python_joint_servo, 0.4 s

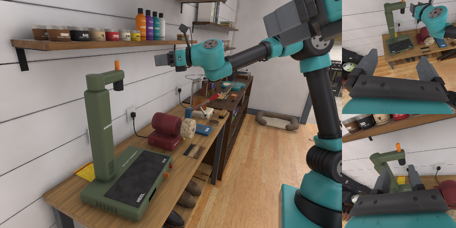R joints -28 21 102 -131 27 -58, 681 10 541, 97 19 -18, 19 -98 -5, 44. L joints -65 -25 120 -59 67 -132, 305 187 644, 87 -16 -47, -27 -95 -17, 94. Camera 303 649 628, 42 -82 -38, -88 -47 4
right.servo_j([-0.485, 0.363, 1.784, -2.289, 0.476, -1.012])
right.gripper.move(0.044)
left.servo_j([-1.141, -0.445, 2.092, -1.038, 1.171, -2.309])
left.gripper.move(0.094)

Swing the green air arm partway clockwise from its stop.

right.servo_j([-0.449, 0.569, 1.534, -2.387, 0.486, -0.986])
left.servo_j([-1.140, -0.445, 2.092, -1.036, 1.168, -2.311])
